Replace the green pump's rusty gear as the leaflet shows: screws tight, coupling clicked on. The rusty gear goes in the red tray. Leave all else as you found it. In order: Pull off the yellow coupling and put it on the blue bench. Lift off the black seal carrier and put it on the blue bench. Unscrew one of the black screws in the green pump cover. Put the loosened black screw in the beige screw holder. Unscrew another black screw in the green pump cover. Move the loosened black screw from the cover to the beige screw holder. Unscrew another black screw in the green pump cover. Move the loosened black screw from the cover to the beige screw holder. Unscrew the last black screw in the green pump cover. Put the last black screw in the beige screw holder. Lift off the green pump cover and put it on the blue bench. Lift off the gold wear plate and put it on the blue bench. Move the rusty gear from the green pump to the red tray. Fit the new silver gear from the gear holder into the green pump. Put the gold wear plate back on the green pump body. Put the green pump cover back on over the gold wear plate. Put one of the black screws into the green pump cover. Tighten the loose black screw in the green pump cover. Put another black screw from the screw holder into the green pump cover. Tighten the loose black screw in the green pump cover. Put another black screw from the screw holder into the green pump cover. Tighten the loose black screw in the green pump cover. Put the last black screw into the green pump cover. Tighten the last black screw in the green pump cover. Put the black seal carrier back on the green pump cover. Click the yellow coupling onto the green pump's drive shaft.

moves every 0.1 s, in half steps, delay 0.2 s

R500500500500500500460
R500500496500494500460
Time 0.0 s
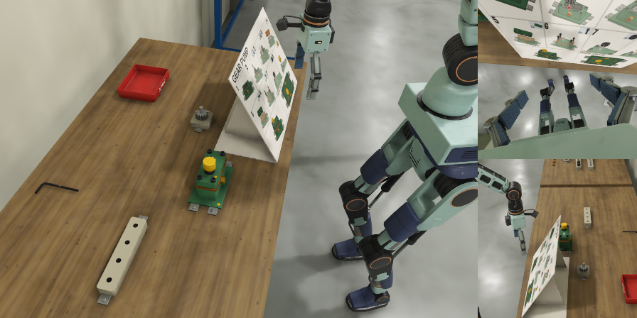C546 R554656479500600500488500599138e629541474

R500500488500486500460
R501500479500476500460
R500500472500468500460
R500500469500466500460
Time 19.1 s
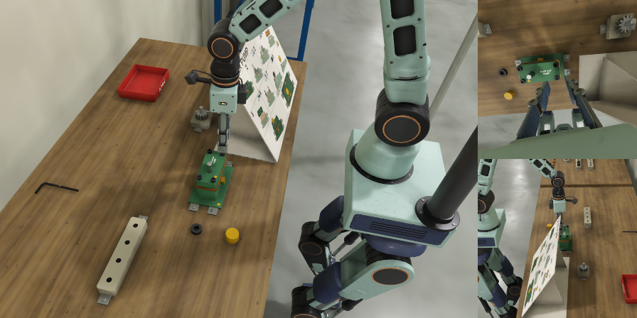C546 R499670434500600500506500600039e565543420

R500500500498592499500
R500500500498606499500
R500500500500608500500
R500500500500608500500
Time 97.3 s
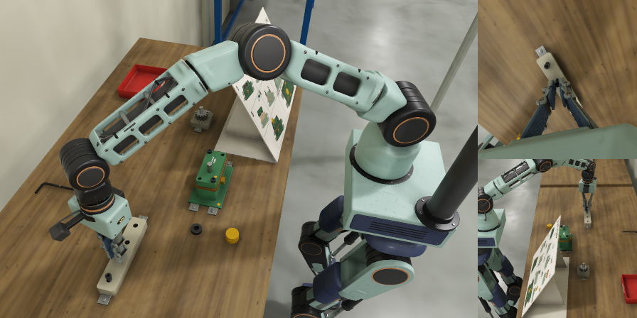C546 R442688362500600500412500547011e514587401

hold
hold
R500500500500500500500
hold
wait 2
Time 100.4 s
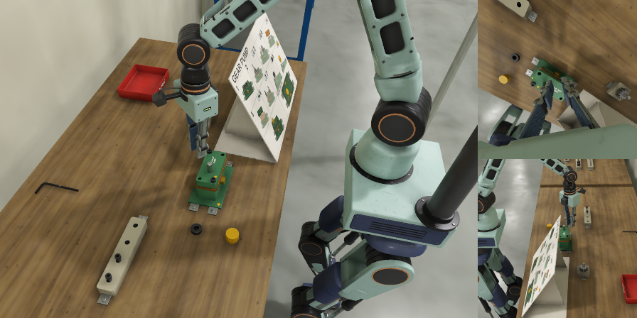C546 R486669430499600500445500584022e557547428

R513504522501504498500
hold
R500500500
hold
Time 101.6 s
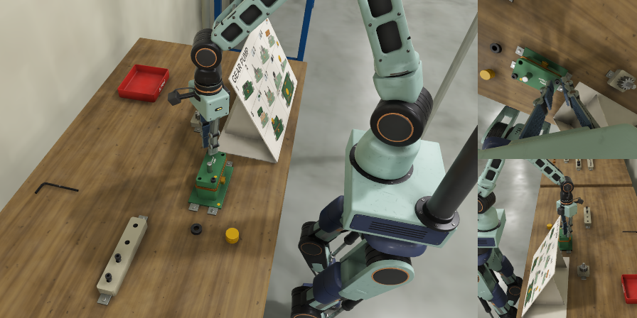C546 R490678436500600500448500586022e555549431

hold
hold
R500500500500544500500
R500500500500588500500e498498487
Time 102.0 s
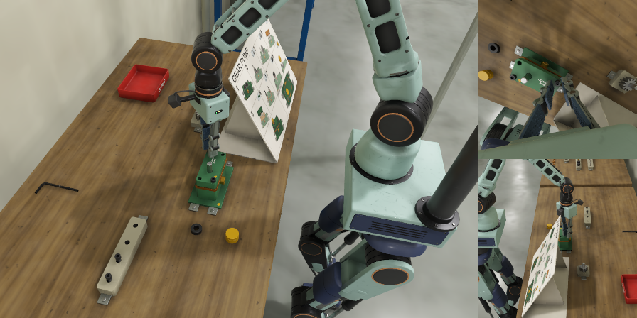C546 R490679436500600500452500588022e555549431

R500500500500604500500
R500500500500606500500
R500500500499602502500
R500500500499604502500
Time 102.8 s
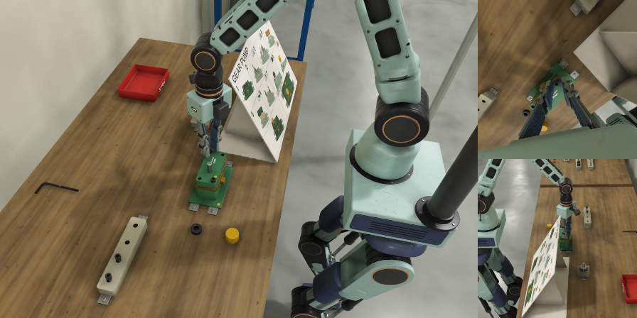C546 R490679436500600500583500556022e553548422

R500500500500560500500
R500500500500520500500
hold
hold
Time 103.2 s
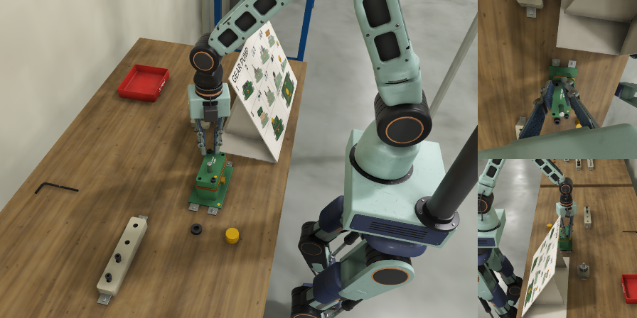C546 R490679436500600500599500513022e552548419

R500500500500500500478
hold
hold
hold
hold
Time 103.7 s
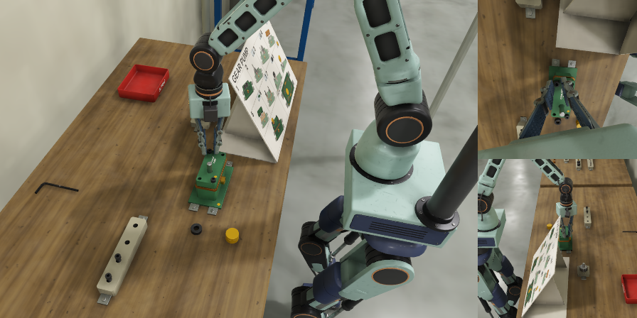C546 R490679436500600500599500512012e552548419

hold
R503500499500478500500
R503500499500440500500
R503500499501416498500
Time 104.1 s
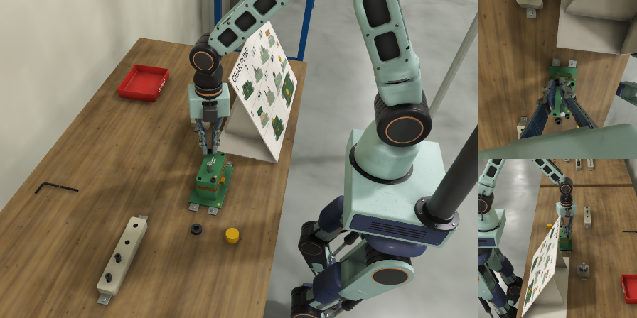C546 R490679436499600500598501519011e552548420

R502500501501406498500
R502500501501404498500
R502500501501406498500
R502500501501408498500
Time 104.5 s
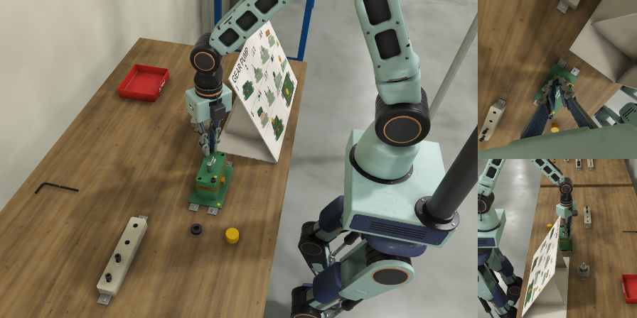C546 R490679436499600500564500576011e553548423

R502500501501406498500
R502500501501406498500
R502500501501408498500
R502500501500406500500
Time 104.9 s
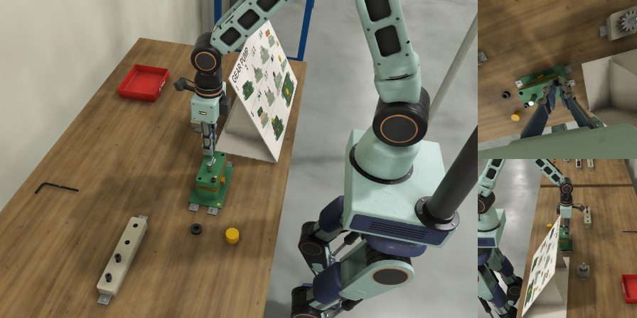C546 R490679436500600500508500600011e554549428

R502500501500406500500
R503500499501428498500e504504524
R502500501501466498500
hold
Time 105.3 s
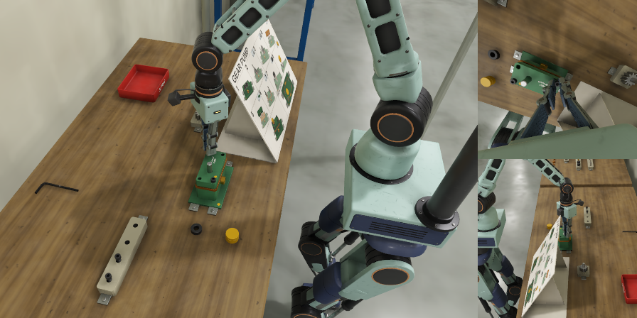C546 R490679436500600500442500582011e555549433

R502500501500500500500
hold
hold
R502500501500502500510
R502500501500502500508
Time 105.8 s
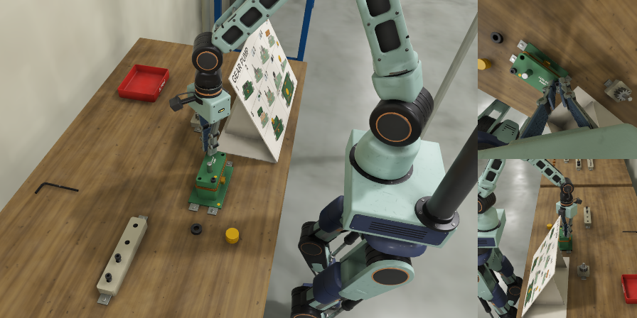C546 R490679436500600500435500576011e555550433

hold
hold
R498500499500524500500
R500500500500566500500
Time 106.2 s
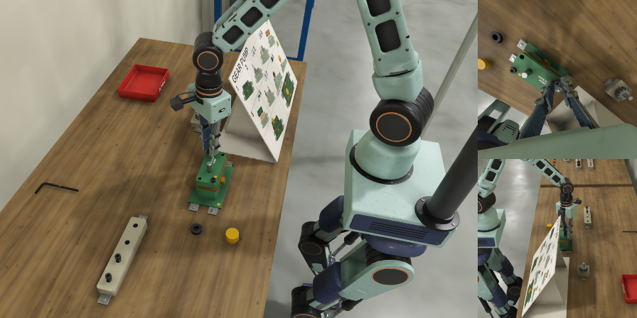C546 R490679436500600500438500578019e555550433

R500500500500596500500
R501500498500604500500
R498500499500606500500
R500500500500606500500
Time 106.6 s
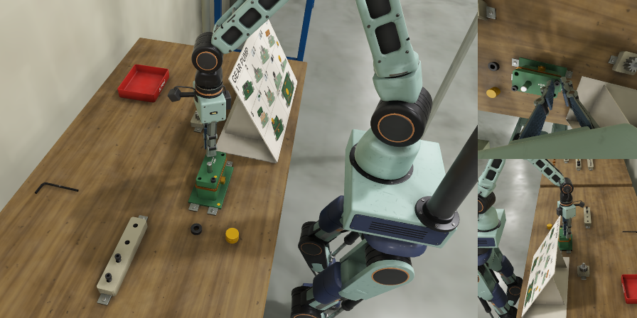C546 R490679436500600500493500600019e554549429

R500500500500604500500
R500500500499606502500
R500500500499604502500
R502500501498604499500
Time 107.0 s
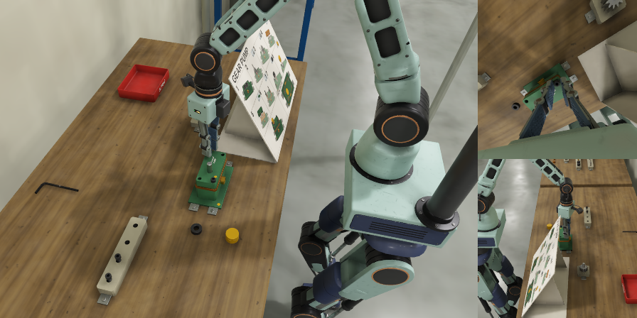C546 R490679436500600500575500566019e553548423

R500500500498604499500
R500500500500604500500
R500500500500606500500
R500500500500604500500
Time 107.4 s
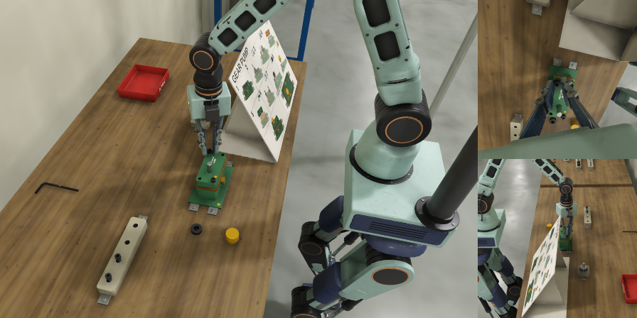C546 R490678436500600500600500493019e552549419

R500500500500604500500
R500500500500606500500
R500500500500606500500
R500500500500604500500e496502484
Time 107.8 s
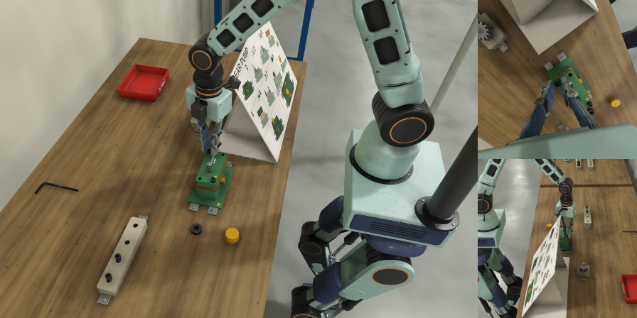C546 R490678436500600500571500430019e551549413

R500500500500580500500
R502502501500538500500
hold
R500500500
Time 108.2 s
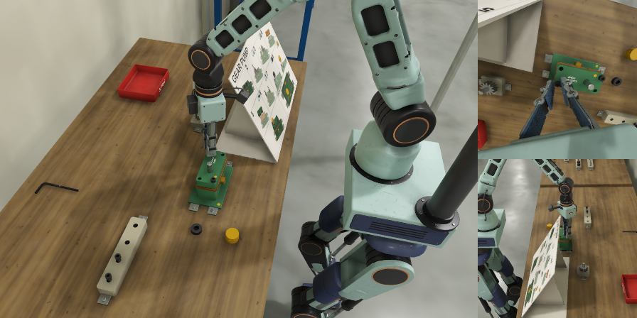C546 R490679436500600500522500402019e550549411

hold
R500500500500500500481
R500500500
hold
hold
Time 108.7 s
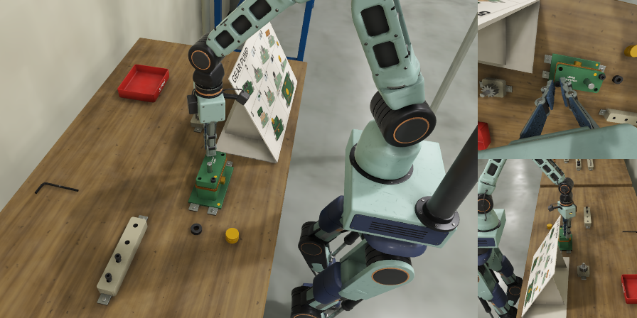C546 R490679436500600500522500402013e550549411

hold
hold
R500500500502476501500
R500500500502432501500
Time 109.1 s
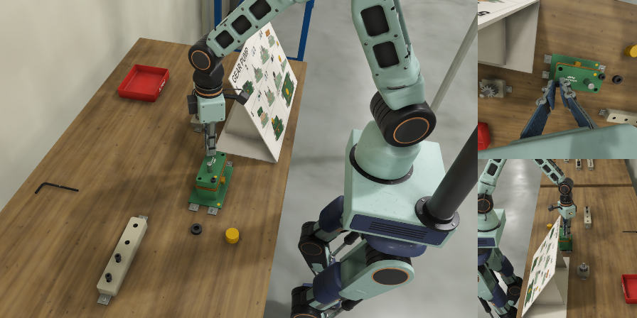C546 R490679436500600500524500403012e550549411

R500500500500404500500
R500500500500398500500
R500500500500396500500
R501500498501394498500
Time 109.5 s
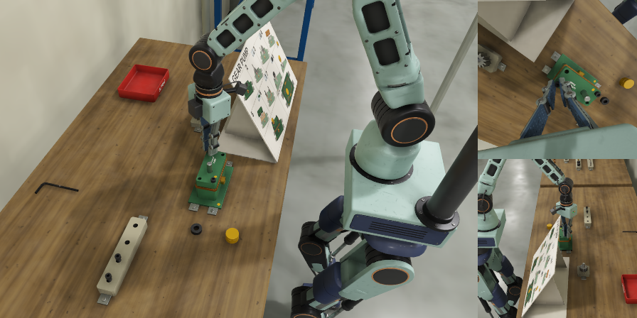C546 R490679436500600500576500434012e551549415

R501500498501394498500
R501498498500396500500
R502498497500396500500
R502498497500394500500
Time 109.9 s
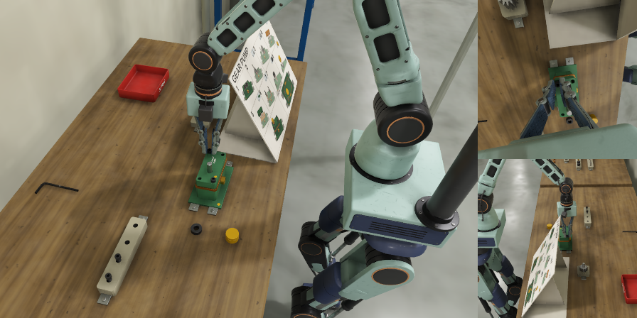C546 R490679436500600500600500509012e552549419

R504498498500396500500
R504498498501394498500
R504498498501394498500
R504498498499394497500
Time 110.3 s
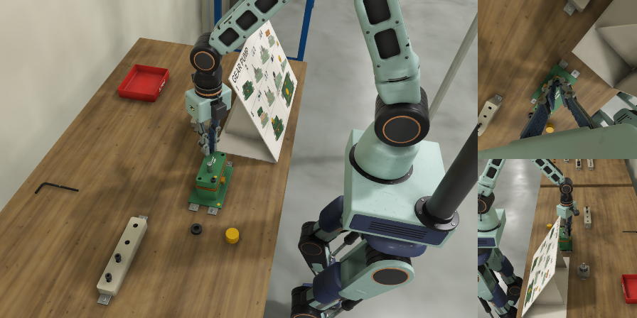C546 R489679436499600501555500584012e553548423

R505498499499394497500
R505498499501396498500
R504498500501396498500
R504498500501396498500e506504532
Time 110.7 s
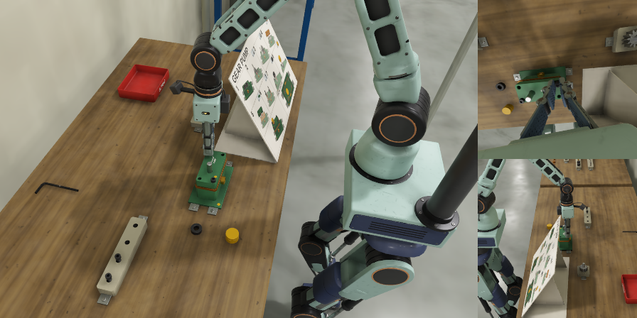C546 R489679436499600500487500599012e554549428

R504498500501420498500
R503498502500460500500
hold
R503498502
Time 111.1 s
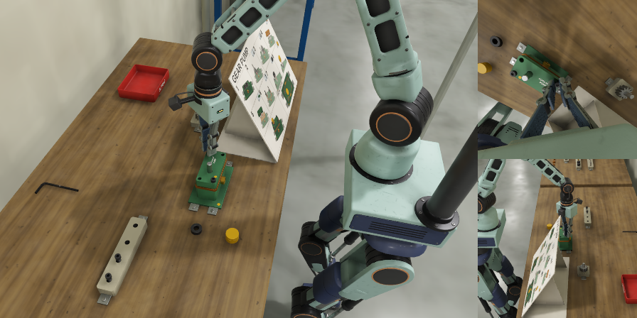C546 R489679436499600500436500577012e555550433

hold
R500500500500500500500
hold
hold
hold
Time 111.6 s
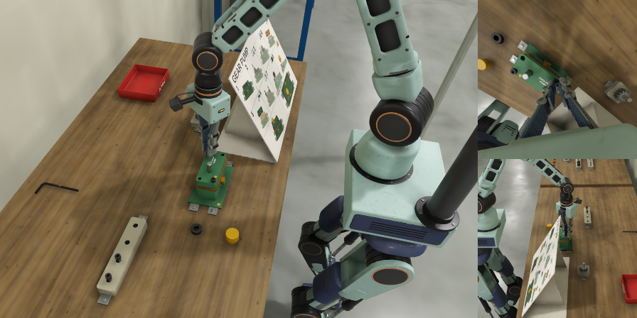C546 R489679436499600500435500576012e555550433

R502500501500500500510
R502500501500500500507
hold
hold
R500500500500518500500
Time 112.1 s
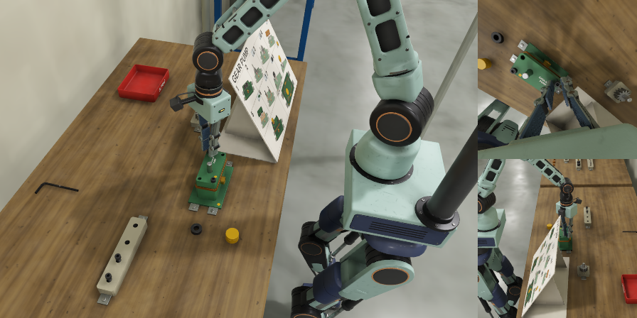C546 R490679436499600500435500576019e555550433

R502500501501560498500
R502498501501594498500
R500498500500604500500
R500500500499606502500
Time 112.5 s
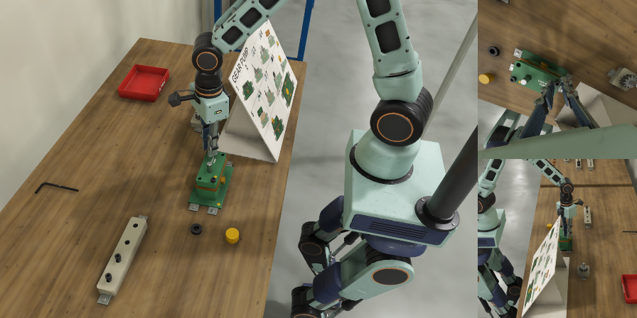C546 R490678436500600500470500595019e554549430

R500502500497606501500
R500500500498604499500
R500500500500604500500
R500500500500604500500
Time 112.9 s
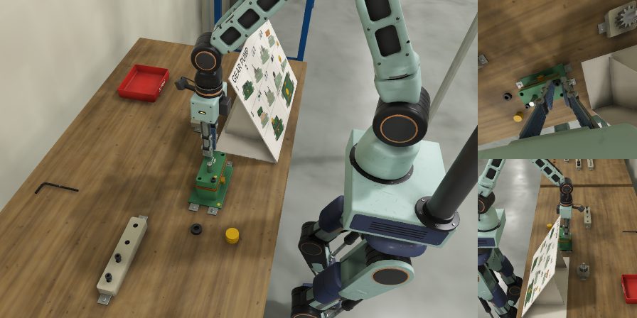C546 R490678436500600500556500583019e553549425

R500500500500606500500
R500500500500604500500
R500500500500604500500
R500500500500604500500
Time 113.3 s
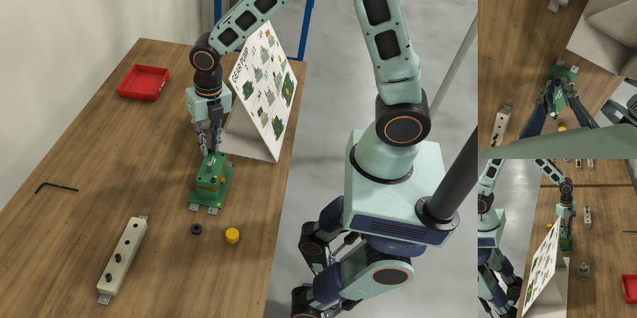C546 R490678436500600500599500517019e552548420

R500500500500604500500
R502500501500606500500
R502500501499606502500e498500485
R500502500499604502500
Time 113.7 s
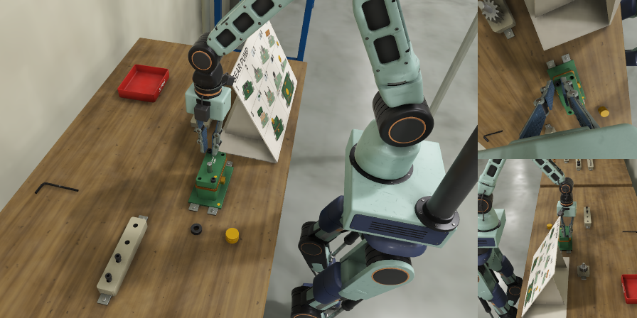C546 R490678436500600500586500449019e551549415

R500500500500604500500
R500500500500588500500
R500500500500548500500
hold
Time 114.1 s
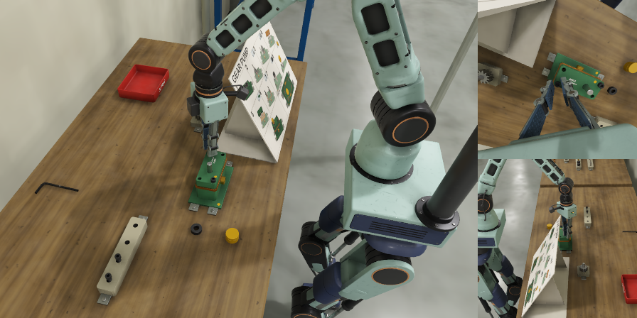C546 R490678436500600500528500404019e550549411

hold
R500500500500500500481
hold
R500500500
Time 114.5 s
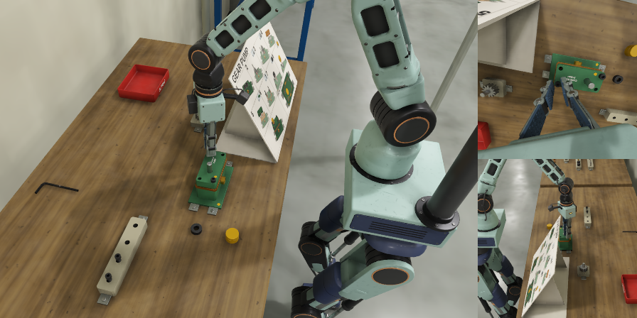C546 R490678436500600500522500402012e550549410

hold
hold
hold
R500500500500496500500
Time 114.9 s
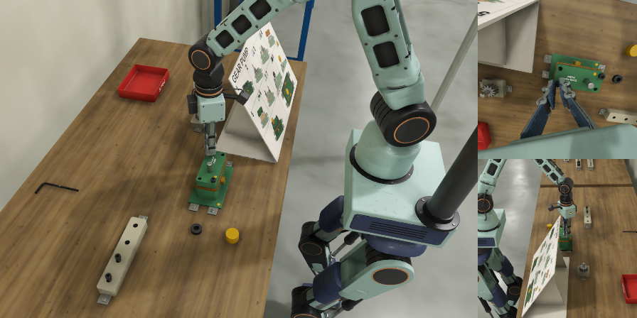C546 R490678436500600500522500402011e550549410

R500500500500464500500
R500500500500422500500
R500500500500400500500
R500500500500394500500
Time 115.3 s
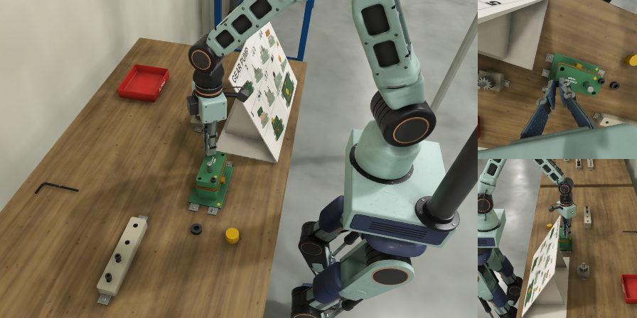C546 R490678436500600500558500418011e550549412

R500500500500396500500
R501500498500396500500
R501500498502396501500
R501500498500396500500
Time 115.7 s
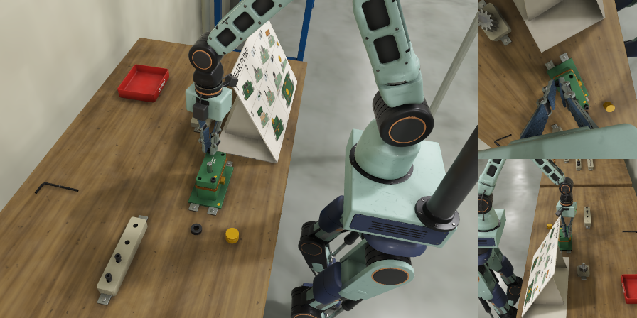C546 R490678436500600500599500484011e551548417

R501500498501394498500
R501500498501396498500
R501500498500394500500
R501500498500394500500
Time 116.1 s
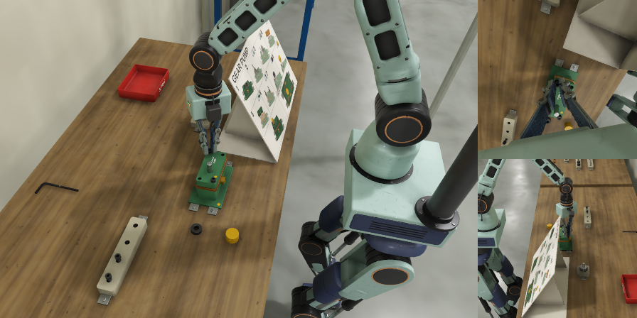C546 R489678436500600500580500561011e552548421

R503500499501396498500
R503500499501396498500e506504529
R503500499501394498500
R503500499501396498500
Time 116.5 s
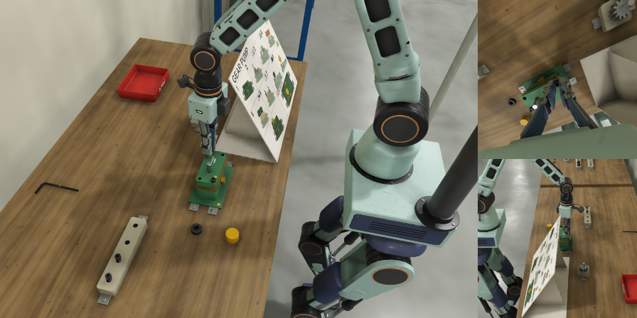C546 R489678436499600500511500599011e554549427

R503500499501396498500
R503500499501396498500
R502500501500432500500
R502500501500474500500
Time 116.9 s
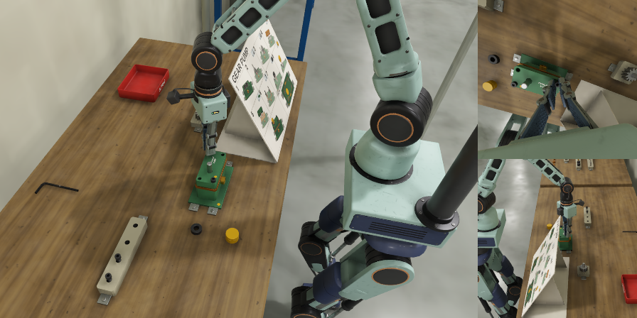C546 R489678436500600500445500583011e555549432

hold
hold
R502500501501502498510
R502500501501502498508
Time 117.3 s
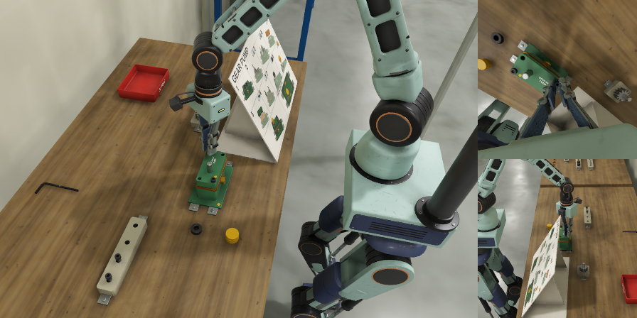C546 R489678436499600500435500576011e555549433

hold
hold
R500500500500516500500
R500500500499558502500
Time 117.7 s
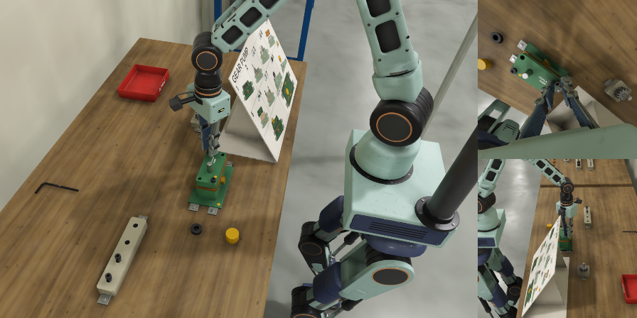C546 R490678436500600500436500577019e555550433

R500500500499592502500
R500500500500602500500
R500500500498604499500
R500500500500604500500
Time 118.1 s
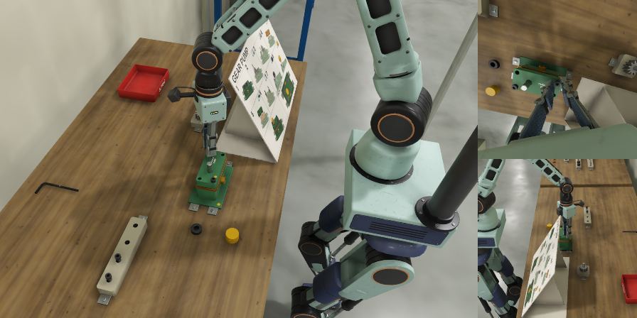C546 R490678436500600500500500600019e554549429

R500500500500604500500
R500500500500606500500
R500500500500604500500
R500500500500604500500
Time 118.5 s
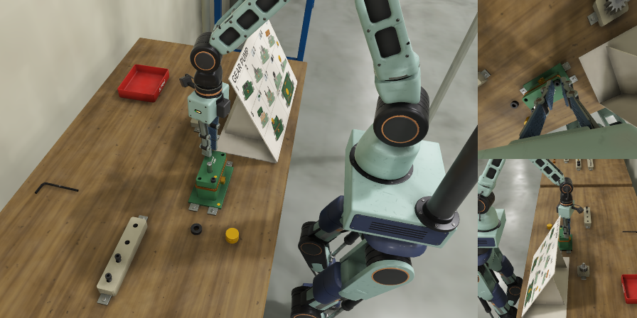C546 R490678436500600500572500570019e553549423

R500500500499606502500
R500500500499606502500
R500500500500604500500
R500502500500604500500
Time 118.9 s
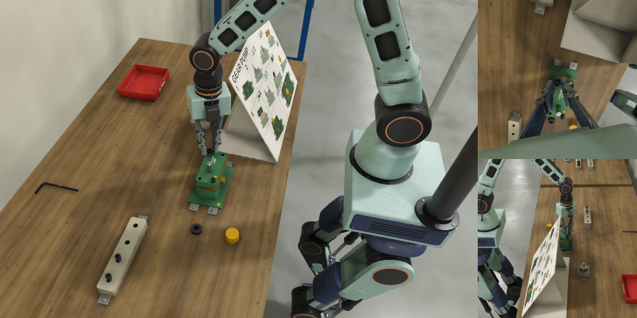C546 R490678436500600500600500496019e552548418

R500502500500604500500e495500485
R502500501500606500500
R500500500500604500500
R500500500500606500500
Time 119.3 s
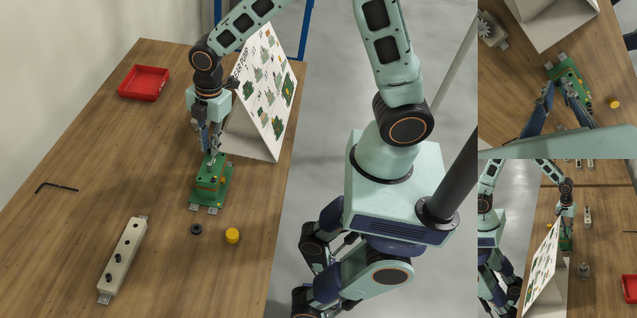C546 R490678436500600500567500426019e551549414

R500500500500590500500
R500500500499546502500
hold
R500500500500500500500
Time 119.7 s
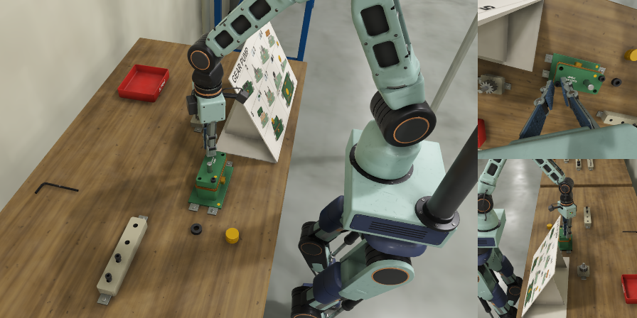C546 R490678436500600500522500402019e550549410

hold
R500500500500500500481
hold
hold
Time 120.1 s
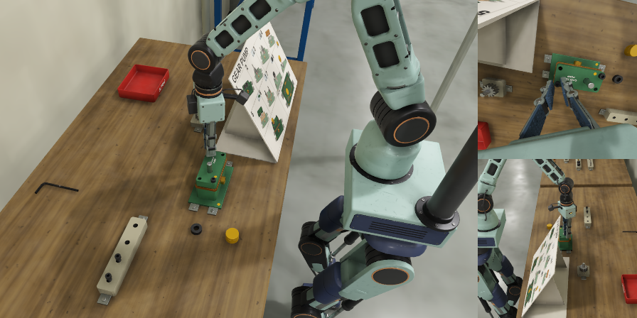C546 R490678436500600500522500402017e550549410

hold
hold
hold
R500500500500482500500
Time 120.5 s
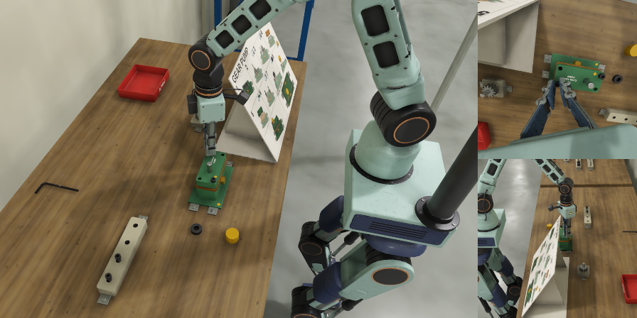C546 R490678436500600500522500402012e550549410

R500500500500442500500
R500500500501408498500
R500500500501398498500
R500500500500396500500
